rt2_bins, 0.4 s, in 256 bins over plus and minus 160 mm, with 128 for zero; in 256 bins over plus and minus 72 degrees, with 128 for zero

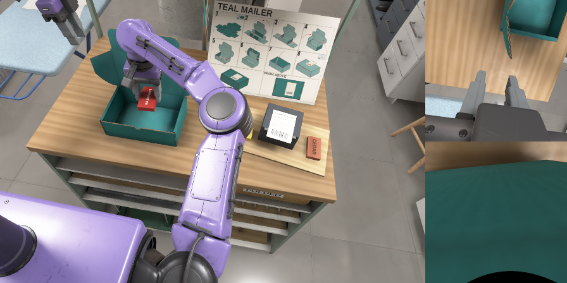R 559 -2 124, -1 -1 -100, 12 -99 1, 51. L 622 212 252, 1 -18 -98, -100 -3 0, 30. Camera 13 -270 749, 56 6 -83, 18 -98 6

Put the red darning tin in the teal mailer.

0 132 160 84 128 128 123 128 128 128 128 128 128 128 172
